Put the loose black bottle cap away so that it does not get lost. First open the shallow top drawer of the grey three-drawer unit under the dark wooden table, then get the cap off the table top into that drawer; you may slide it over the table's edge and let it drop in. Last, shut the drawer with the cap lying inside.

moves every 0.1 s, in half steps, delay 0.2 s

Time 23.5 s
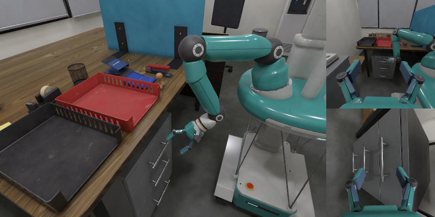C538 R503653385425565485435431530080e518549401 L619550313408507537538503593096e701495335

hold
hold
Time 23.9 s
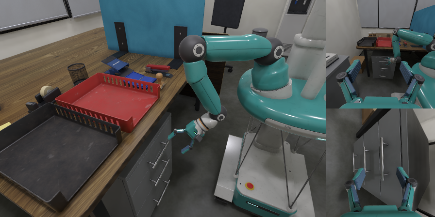C538 R504652385425564486435431531080e518549401 L619550313408507537538503593096e701495335

hold
hold
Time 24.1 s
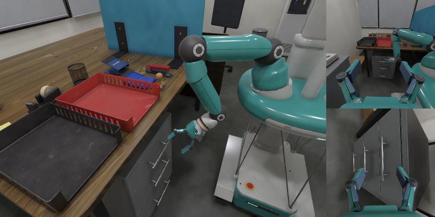C538 R504652385425564486435431531080e518549401 L619550313408507537538503593096e701495335

hold
hold
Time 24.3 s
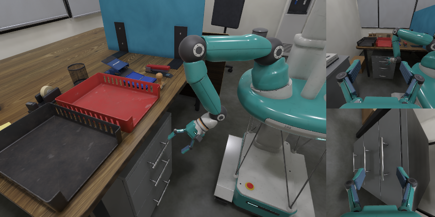C538 R504652385425564486435431531080e518549401 L619550313408507537538503593096e701495335

done
